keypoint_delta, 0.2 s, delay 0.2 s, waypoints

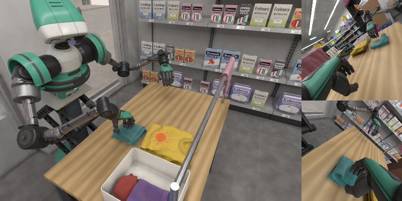R -150 592 660, 0 100 -2, 47 2 88, 39, tips 15 20 125, 21 74 125, 4 74 126, -12 75 122, -27 76 109. L 83 549 1033, 5 91 -41, -12 42 90, 33, tips 15 -23 125, 21 -71 125, 4 -71 125, -13 -72 122, -28 -73 110. Base. Camera 666, -1 55 84, 100 2 0

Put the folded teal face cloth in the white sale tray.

R532500564494497488498503496t500500500i500500500m500500500r500500500l500500500 L501500500499503505500499496t500500500i500499500m500500500r500500500l500500500 B500500500
